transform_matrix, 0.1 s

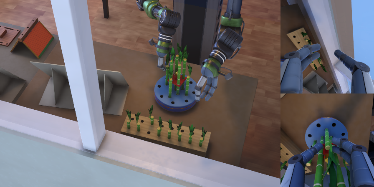R 398 11 189, 0 13 -99, -98 18 3, 21, tips 0 -20 146, 12 19 147, -12 18 147. L 684 257 388, 54 -7 -84, 78 -33 53, 34, tips 0 26 145, 12 -24 146, -12 -25 147. Base. Camera 1700 464 1602, -59 -27 -76, -39 92 -2
right matrix: -0.180 -0.984 -0.004 0.398 -0.976 0.178 0.125 0.011 -0.122 0.026 -0.992 0.189; gripper: 0.021; thumb: 0.000 -0.020 0.146; index: 0.012 0.019 0.147; middle: -0.012 0.018 0.147
left matrix: 0.315 0.782 0.537 0.684 0.941 -0.331 -0.071 0.257 0.122 0.528 -0.841 0.388; gripper: 0.034; thumb: 0.000 0.026 0.145; index: 0.012 -0.024 0.146; middle: -0.012 -0.025 0.147
base: 0.000 0.000 0.000

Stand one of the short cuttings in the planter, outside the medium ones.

right matrix: -0.181 -0.983 -0.004 0.395 -0.976 0.179 0.125 -0.003 -0.122 0.027 -0.992 0.211; gripper: 0.034; thumb: 0.000 -0.026 0.146; index: 0.012 0.025 0.147; middle: -0.012 0.025 0.147
left matrix: 0.315 0.782 0.537 0.683 0.941 -0.331 -0.070 0.257 0.123 0.528 -0.841 0.388; index: 0.012 -0.025 0.146; middle: -0.012 -0.025 0.146
